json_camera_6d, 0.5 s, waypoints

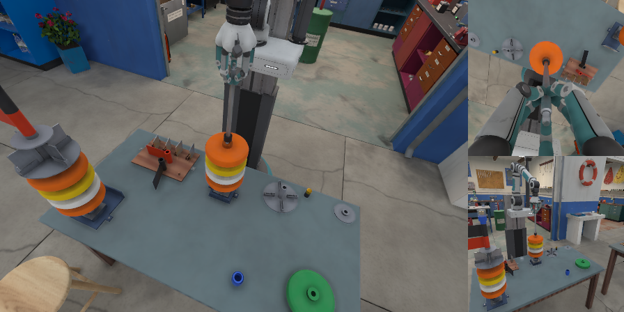R -3 -227 637, -8 67 74, -59 -63 50, 9, tips 0 -11 145, 11 -4 145, 7 10 146, -7 11 145, -12 -4 145. Base. Camera 913, 8 -67 -74
{"arm": {"position": [-0.003, -0.227, 0.637], "rotation": [-0.806, 0.393, -0.442, -0.586, -0.634, 0.505], "gripper": 0.009, "thumb": [0.000, -0.011, 0.145], "index": [0.011, -0.004, 0.145], "middle": [0.007, 0.010, 0.146], "ring": [-0.007, 0.011, 0.145], "little": [-0.012, -0.004, 0.145]}, "base": [0.000, 0.000, 0.000]}

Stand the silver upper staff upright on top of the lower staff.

{"arm": {"position": [-0.004, -0.218, 0.640], "rotation": [-0.806, 0.393, -0.442, -0.586, -0.634, 0.505], "gripper": 0.041, "thumb": [-0.001, 0.022, 0.116], "index": [-0.027, 0.007, 0.109], "middle": [-0.019, -0.026, 0.097], "ring": [0.019, -0.026, 0.097], "little": [0.029, 0.010, 0.101]}, "base": [0.000, 0.000, 0.000]}
